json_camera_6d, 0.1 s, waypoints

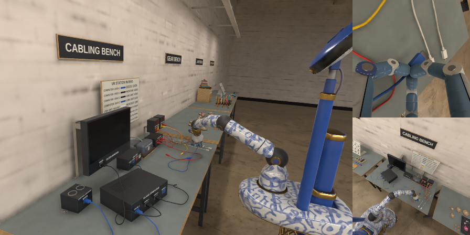R 183 229 1759, 15 70 70, 97 -23 3, 1, tips 0 -10 132, 5 3 130, -8 6 132. Base. Camera 702, 6 -97 -24
{"arm": {"position": [0.183, 0.229, 1.759], "rotation": [-0.181, -0.677, 0.714, 0.972, -0.232, 0.026], "gripper": 0.001, "thumb": [0.000, -0.010, 0.132], "index": [0.005, 0.003, 0.130], "middle": [-0.008, 0.006, 0.132]}, "base": [0.000, 0.000, 0.000]}

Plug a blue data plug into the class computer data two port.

{"arm": {"position": [0.188, 0.134, 1.735], "rotation": [-0.181, -0.675, 0.715, 0.972, -0.233, 0.026], "gripper": 0.000, "thumb": [0.000, 0.001, 0.124], "index": [-0.006, -0.003, 0.121], "middle": [0.006, -0.003, 0.121]}, "base": [0.000, 0.000, 0.000]}
